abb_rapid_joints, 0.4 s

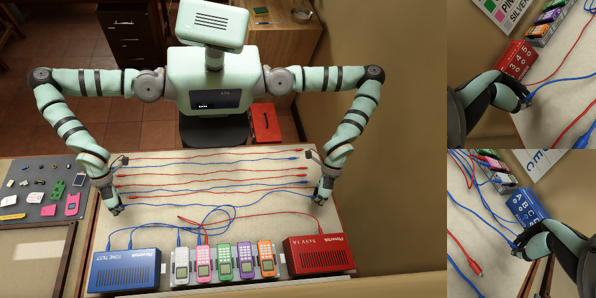R joints 45 106 -44 128 84 -48 55, 451 -346 79, 0 0 -100, 98 19 0, 5, tips 13 30 105, 20 48 106, 5 48 105. L joints 52 102 -50 125 84 -50 54, 465 339 78, 0 0 -100, -98 22 0, 5, tips 13 -30 104, 20 -48 106, 6 -48 105. Torso joints 201. Base. Camera 725 -45 892, -51 7 -86, 8 100 4
T_ROB_R: MoveAbsJ [44.8,105.7,-44.4,127.6,83.8,-48.3,55.1], vmax, fine, tool0;
T_ROB_R: g_MoveTo 5.3;
T_ROB_R: Set_thumb [12.7,29.7,104.7];
T_ROB_R: Set_index [19.6,47.6,105.5];
T_ROB_R: Set_middle [5.1,47.6,105.2];
T_ROB_L: MoveAbsJ [52.2,102.3,-50.5,125.4,84.5,-50.4,53.8], vmax, fine, tool0;
T_ROB_L: g_MoveTo 5.2;
T_ROB_L: Set_thumb [12.6,-30.0,104.0];
T_ROB_L: Set_index [20.4,-47.6,105.5];
T_ROB_L: Set_middle [5.6,-48.0,104.9];
Set_torso [200.6];
Set_base [0.0,0.0,0.0];

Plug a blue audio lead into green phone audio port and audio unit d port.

T_ROB_R: MoveAbsJ [45.6,102.9,-44.3,119.5,103.4,-44.3,20.1], vmax, fine, tool0;
T_ROB_R: g_MoveTo 0.0;
T_ROB_R: Set_thumb [14.7,47.2,98.2];
T_ROB_R: Set_index [18.0,39.2,102.3];
T_ROB_R: Set_middle [4.6,39.7,101.4];
T_ROB_L: MoveAbsJ [60.6,90.7,-52.9,124.5,90.0,-56.3,43.1], vmax, fine, tool0;
T_ROB_L: g_MoveTo 0.0;
T_ROB_L: Set_thumb [14.6,-46.3,97.9];
T_ROB_L: Set_index [18.6,-39.8,102.6];
T_ROB_L: Set_middle [4.5,-41.3,101.9];
